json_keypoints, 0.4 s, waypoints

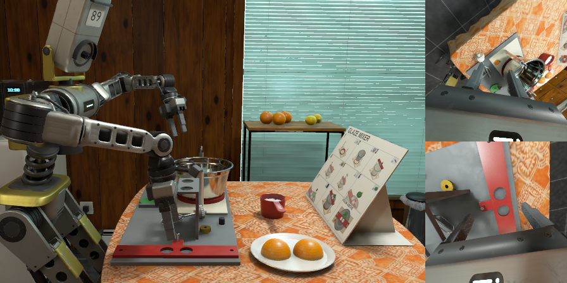R 406 -364 839, 17 0 -98, -1 -100 0, 106. L 388 256 974, 27 -28 -92, 64 -66 39, 50. Base. Camera 473 -1291 1227, 3 98 -19, 100 -3 1
{"right": {"points": [385.2, -363.7, 957.0, 406.6, -301.1, 838.7, 405.4, -427.1, 838.9]}, "left": {"points": [355.3, 289.7, 1084.6, 410.7, 232.6, 988.2, 365.6, 278.9, 960.5]}, "base": [0.0, 0.0, 0.000]}

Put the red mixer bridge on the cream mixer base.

{"right": {"points": [396.5, -362.8, 903.2, 418.1, -300.2, 785.0, 416.8, -426.2, 785.2]}, "left": {"points": [355.5, 289.5, 1084.5, 411.0, 232.6, 987.9, 365.8, 278.9, 960.3]}, "base": [-0.1, 0.0, 0.000]}
